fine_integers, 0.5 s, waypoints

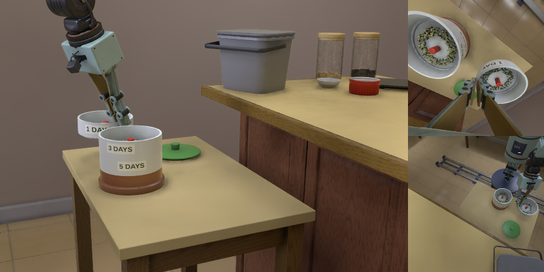R 671 227 130, 37 18 -91, -44 90 0, 5. Camera 347 -1030 437, 40 88 -27, 91 -41 1
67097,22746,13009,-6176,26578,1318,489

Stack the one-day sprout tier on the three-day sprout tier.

68976,11541,22299,-8317,26069,1699,0
